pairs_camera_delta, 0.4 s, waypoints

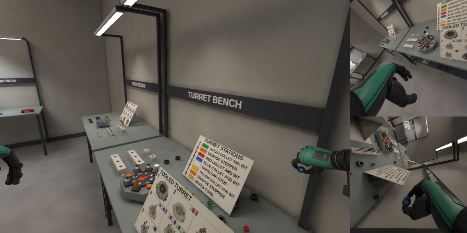R 483 200 650, 23 58 78, -76 -39 52, 9, tips 16 31 124, 16 65 125, 7 45 63, -10 43 56, -22 41 51. L -416 169 408, 0 97 25, 3 25 -97, 43, tips 15 -17 125, 24 -76 125, 6 -76 125, -10 -41 66, -22 -39 59. Base. Head -1 15. Camera 717, 0 -96 -26

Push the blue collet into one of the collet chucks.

R: position x=+0 y=-1 z=+0 grip=-9 thumb thumb_x=+1 thumb_y=+12 thumb_z=-3 index index_x=+1 index_y=-11 index_z=-3 middle middle_x=+0 middle_y=+0 middle_z=+0 ring ring_x=+0 ring_y=+0 ring_z=+0 little little_x=+0 little_y=+0 little_z=+0 | L: position x=+0 y=-1 z=+0 thumb thumb_x=+0 thumb_y=+0 thumb_z=+0 middle middle_x=+0 middle_y=+0 middle_z=+0 ring ring_x=+0 ring_y=+0 ring_z=+0 little little_x=+1 little_y=+0 little_z=+0 | base forward=-2 left=+25 turn_left=+0.8
